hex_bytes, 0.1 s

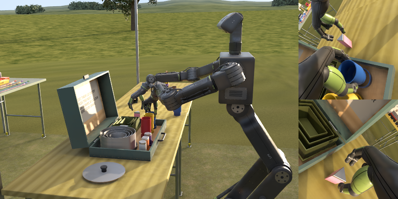R -96 566 2023, 0 100 0, -98 0 -21, 53, tips 15 12 124, 24 81 125, 7 81 125, -10 40 66, -21 39 60. L 5 567 1871, -2 100 -1, 55 1 -84, 54, tips 14 -14 124, 24 -83 126, 6 -84 125, -10 -43 56, -22 -42 51. Base. Camera 668, 0 24 97, 100 2 0

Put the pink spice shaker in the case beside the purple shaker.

80080080080080080071C800800800800800800800800800800800800800800800800800800800800800971800800800800800800800800800800800800800800800800800800
